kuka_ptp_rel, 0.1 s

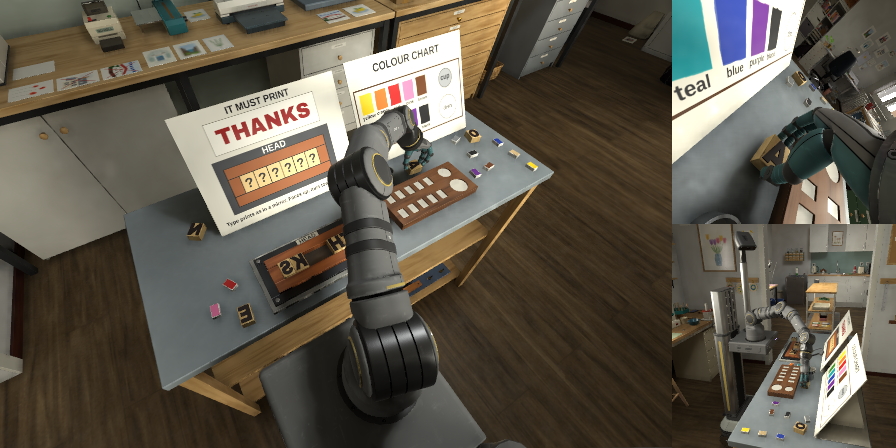R joints 16 67 -45 58 12 43 55, 486 -436 33, 0 0 -100, -5 -100 0, 40, tips 13 10 105, 17 62 106, 3 63 105. Torso joints 522. Base. Camera 4 120 665, 51 -30 -80, -50 -86 0

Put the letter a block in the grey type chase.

PTP_REL {A1 -1.30, A2 -5.66, A3 1.69, A4 6.03, A5 -0.66, A6 -3.40, A7 -5.83}
GRIP(24.4)
SET_thumb({thumb_x -0.1, thumb_y 3.6, thumb_z -1.0})
SET_index({index_x 0.0, index_y -1.9, index_z -0.9})
SET_middle({middle_x 0.0, middle_y -1.6, middle_z -1.7})
